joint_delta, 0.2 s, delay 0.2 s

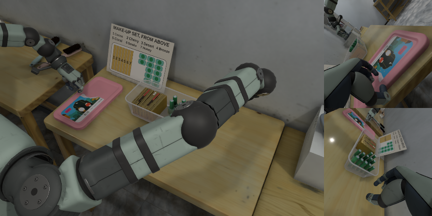R joints 116 36 40 50 33 -63 -115, 609 -314 146, 1 0 -100, 35 94 0, 13, tips 13 21 105, 13 57 106, 5 37 62, -8 34 55. L joints 109 59 49 93 32 -39 -127, 472 253 25, 2 -11 -99, -11 99 -11, 16, tips 14 -20 91, 14 -59 92, 5 -37 62, -8 -34 56. Torso joints 619. Base. Camera -13 -536 795, 56 42 -71, 59 -81 -1

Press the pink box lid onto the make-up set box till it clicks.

R500500500500500500500499t500500500i500500500m500500500r500500500 L471488492487475512494499t500500500i499500500m500501500r500501500
